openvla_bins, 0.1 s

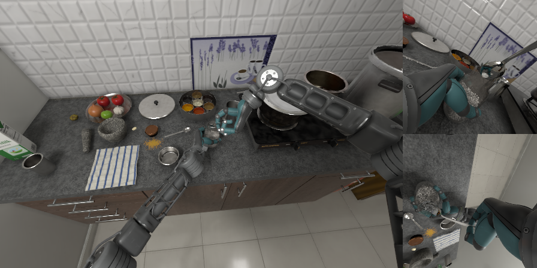R 47 -33 568, -92 13 37, 20 97 15, 0, tips 18 40 107, 19 52 107, 7 46 62, -10 43 56. L 57 1 755, 77 -17 62, 56 66 -51, 65, tips 16 -7 125, 20 -87 127, 4 -87 125, -13 -88 122. Base. Camera 658, 0 -61 -79

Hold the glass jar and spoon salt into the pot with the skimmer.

128 128 128 128 128 128 0 128 128 128 128 128 128 128 128 128 128 128 128 128 128 128 128 128 128 133 128 128 128 128 128 128 128 128 128 128 128 128 128 128 128
